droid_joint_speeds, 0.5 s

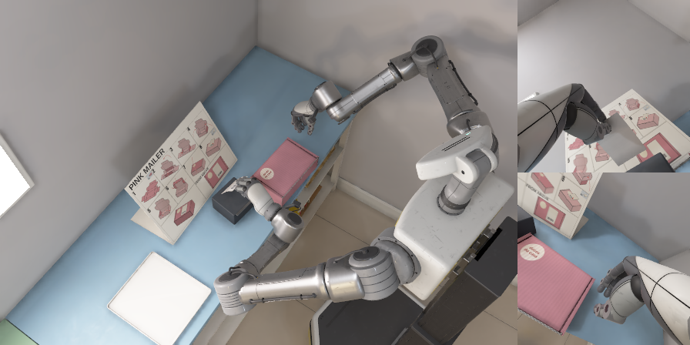R joints 74 56 -96 107 54 -55 76, 649 -194 932, -25 -3 -97, 96 10 -25, 22, tips 15 32 134, 25 70 136, 6 70 135, -11 70 131. L joints 47 46 -94 103 -49 -86 121, 642 150 969, 85 3 -53, -53 -2 -85, 0, tips 18 -47 132, 18 -57 135, 7 -48 68, -11 -47 60. Torso joints 811. Base. Camera -33 771 2527, 36 -38 -85, -72 -69 1

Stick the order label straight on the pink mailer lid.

[0.00, 0.00, 0.00, -0.01, 0.00, 0.00, 0.00, 0.79, 0.000, 0.000, 0.000, 0.000, 0.000, 0.000, 0.000, 0.000, 0.000, 0.000, 0.000, 0.000, 0.01, 0.03, 0.02, 0.09, 0.02, -0.02, -0.06, 1.00, 0.000, 0.000, 0.000, 0.000, 0.000, 0.000, 0.000, 0.000, 0.000, 0.000, 0.000, 0.000, 0.002, 0.000, 0.000, 0.000]
